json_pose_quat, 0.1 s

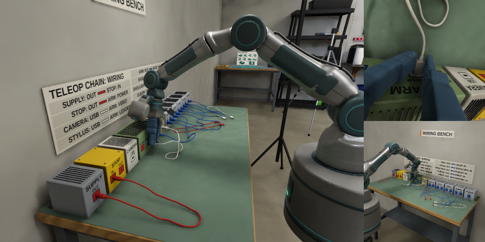R 677 190 866, -8 30 -95, -23 92 31, 14. Base. Camera 187 812 1239, 46 -82 -34, -87 -49 0
{"arm": {"position": [0.677, 0.190, 0.866], "rotation": [0.022, 0.121, -0.980, -0.155], "gripper": 0.014}, "base": [0.000, 0.000, 0.000]}

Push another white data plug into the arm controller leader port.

{"arm": {"position": [0.678, 0.190, 0.866], "rotation": [0.018, 0.122, -0.980, -0.156], "gripper": 0.030}}
